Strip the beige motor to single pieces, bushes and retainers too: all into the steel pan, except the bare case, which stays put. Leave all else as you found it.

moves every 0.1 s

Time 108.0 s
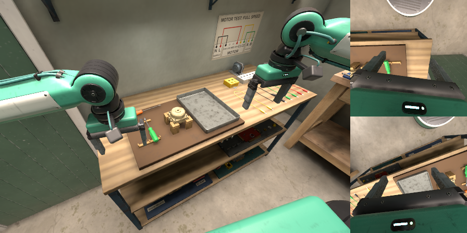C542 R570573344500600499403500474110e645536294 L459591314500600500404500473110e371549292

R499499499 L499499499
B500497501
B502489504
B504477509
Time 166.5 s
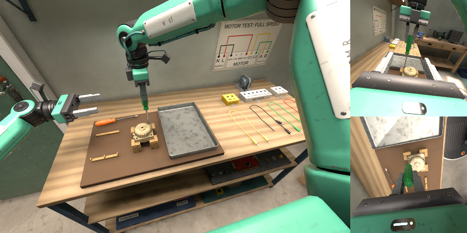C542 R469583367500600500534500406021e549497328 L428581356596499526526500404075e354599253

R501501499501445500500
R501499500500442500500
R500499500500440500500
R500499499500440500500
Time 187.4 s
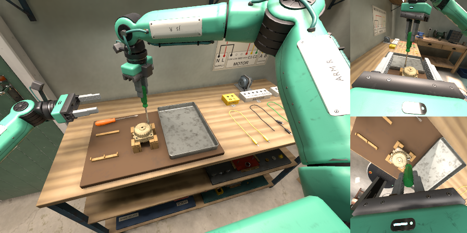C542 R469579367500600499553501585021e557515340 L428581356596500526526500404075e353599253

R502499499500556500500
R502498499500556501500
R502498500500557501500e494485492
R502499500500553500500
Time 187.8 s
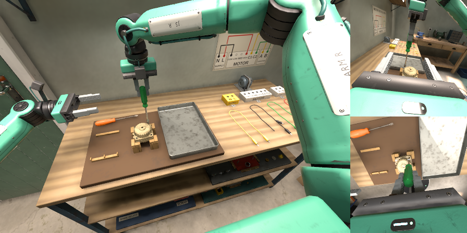C542 R469579367499600500598501518021e556508336 L428581356596500526526500404075e353599253

R502499499500533500500
R501499499500512500500
hold
hold
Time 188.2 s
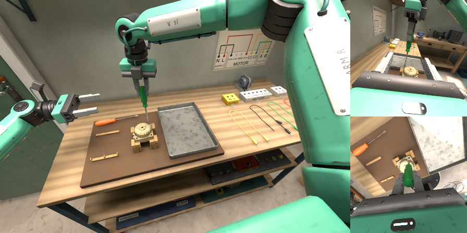C542 R469579367500600500600500498021e555506335 L428581356596500526526500404075e354599253

R503506499500525500500
R504511499500542500500
R503508499500511500500
R502503500500468500500
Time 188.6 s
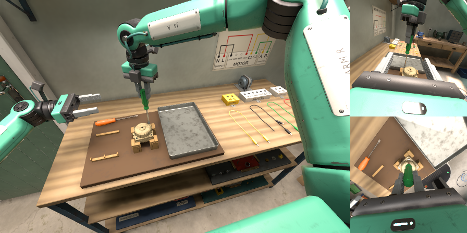C542 R470582367500600500597500477021e554505334 L428581356596499526526500404075e354599253

R501501500500447500500e504517510
R501501500500443500500
R500501499500442500500
R501501499500442500500
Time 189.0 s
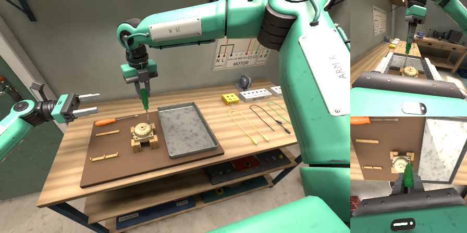C542 R469582367501600500583499556021e556511338 L428581356596500526526500404075e353599253

R501501498500442500500e503517508
R501501498500442500500
R501501498499442500500
R501501498499442500500e501516508
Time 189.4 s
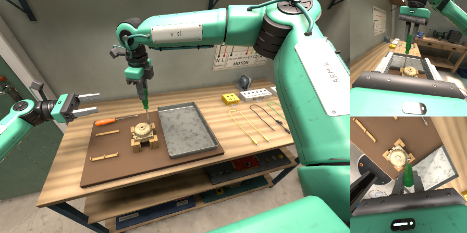C542 R469582367500600500513500599021e558517341 L428581356596500526526500404075e353599253

R501501498499442500500
R502501498499442500500
R502501498499442500500e500515506
R502501498500442499500
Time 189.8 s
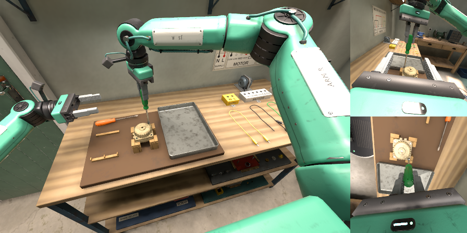C542 R469582367500600500435500576021e559522343 L428581356596500526526500404075e353599253

R502501498500442499500
R503501499500442499500
R503501499500442499500e500512504
R503501499500442499500
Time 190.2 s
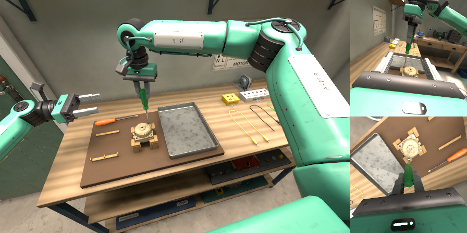C542 R469582366500600500400500502021e560527345 L428581356596500526526500404075e353599253

R503501499500441499500
R503501500500442499500e499511503
R503501500500442499500
R503500500500450499500
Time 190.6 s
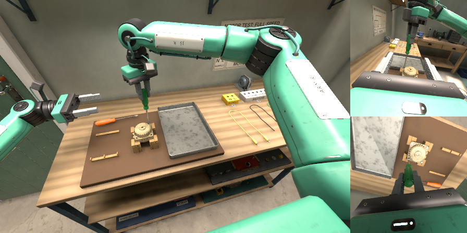C542 R470582367500600500432500427021e560531346 L428581356596500526526500404075e354599253

R502493499500490500500
R501487499500533500500e497489497
R501488498500554500500e497483495
R500495498500558500500
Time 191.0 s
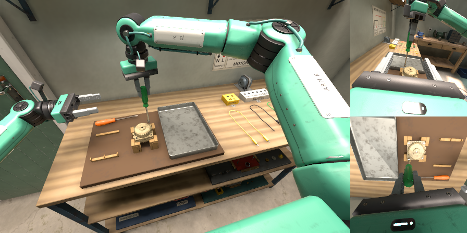C542 R470579366500600500407500464021e560528345 L428581356596500526526500404075e353599253

R500499499500559500500
R501499500500559500500
R501499499500559501500
R501499499500559501500e498489496
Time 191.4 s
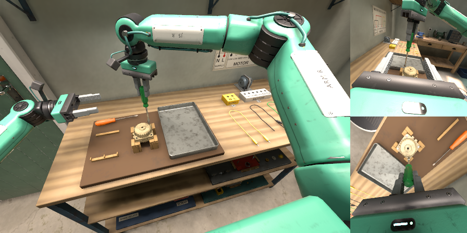C542 R469579366501600500413501548021e559524344 L428581356596500526526500404075e353599253

R501498499500559501500
R500498500500559501500
R501499500500559500500
R501499500500559500500e496488495
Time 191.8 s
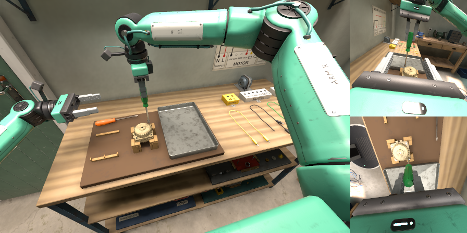C542 R469579367501600500481501598021e558519342 L428581356596500526526500404075e353599253

R501499500500559501500
R502499500500558501500
R503499500500558500500e495487493
R502499499500559500500
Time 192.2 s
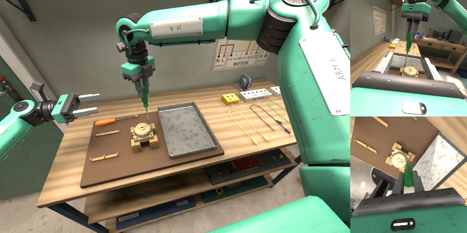C542 R469579367500600500562500578021e557513339 L428581356596500526526500404075e353599253

R501498499500559501500
R502498499500559501500e494485492
R503499500500559501500
R503499499500559500500
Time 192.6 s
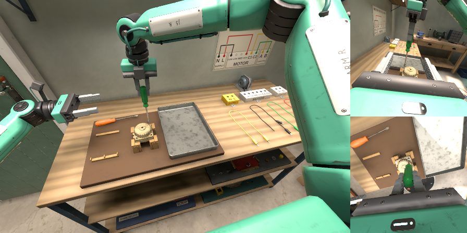C542 R470579367499600500600501502021e556506335 L428581356596500526526500404075e353599253

R502499499499559500500
R502498499500558501500e489484488
R502498499500558501500
R502499498500555500500
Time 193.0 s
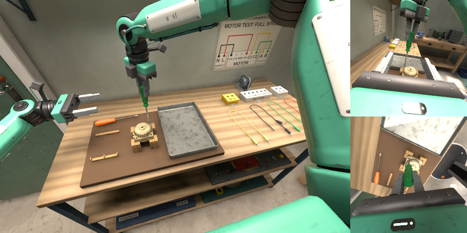C542 R470579367499600500567501426021e553498330 L428581356596500526526500404075e353599253

R502499499500535500500e494496497
R501499499500513500500
hold
hold
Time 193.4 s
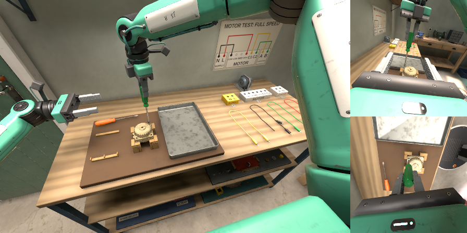C542 R470579367500600500550500413021e551497328 L428581356596500526526500404075e353599253

R501505498500524500500
R501511497500541501500
R501509498500511500500
R501503499500467500500
